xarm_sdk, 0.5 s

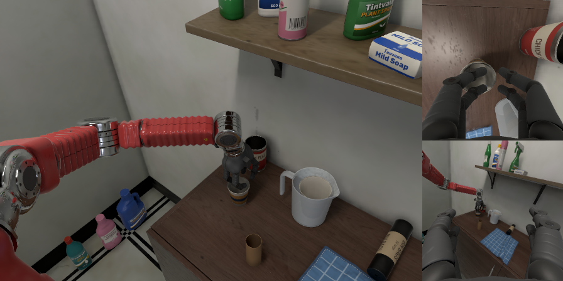R 373 -110 1304, 20 98 -7, 95 -18 26, 126, tips 18 -74 147, 18 74 147, -18 74 147, -18 -74 147. L 420 588 954, 17 14 -98, 74 64 22, 19, tips 19 18 147, 18 -18 146, -18 -18 146, -18 18 146. Camera 359 -85 1721, -3 75 -66, 100 -4 -9
right.set_servo_cartesian([372.8, -109.6, 1303.8, 105.4, -74.6, 153.3])
right.set_gripper_position(850)
right.move_thumb(18.4, -73.8, 146.7)
right.move_index(18.4, 73.6, 146.7)
right.move_middle(-18.4, 73.6, 146.7)
right.move_ring(-18.4, -73.6, 146.7)
left.set_servo_cartesian([420.2, 587.8, 953.9, 167.4, 0.0, 130.8])
left.set_gripper_position(131)
left.move_thumb(18.7, 17.6, 146.5)
left.move_index(18.4, -17.9, 146.3)
left.move_middle(-18.4, -17.9, 146.1)
left.move_ring(-18.4, 17.7, 146.4)

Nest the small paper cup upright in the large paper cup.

right.set_servo_cartesian([372.8, -109.6, 1303.9, 105.3, -74.6, 153.4])
left.set_servo_cartesian([420.7, 587.2, 938.4, 167.3, 0.1, 130.8])
left.set_gripper_position(132)
left.move_thumb(18.7, 17.7, 146.5)
left.move_index(18.4, -18.0, 146.2)
left.move_middle(-18.4, -18.0, 146.0)
left.move_ring(-18.4, 17.5, 146.3)
